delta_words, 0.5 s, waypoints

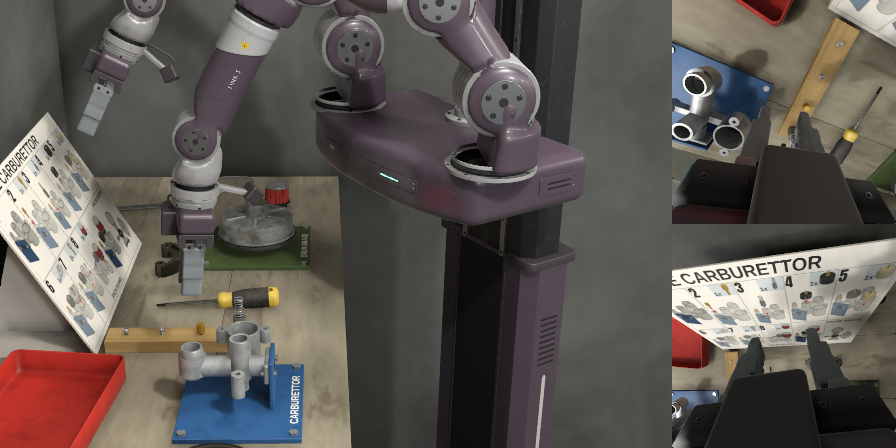R -401 466 1549, -45 89 -9, -12 5 99, 51. L -211 627 1286, -10 100 -1, -24 -2 97, 31. Base. Camera 1583, 0 39 92, 100 0 0

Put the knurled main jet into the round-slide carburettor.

R right 6 tipaway 3 ccw 5 tipright 2 L right 10 down 6 away 47 cw 6 tipright 6
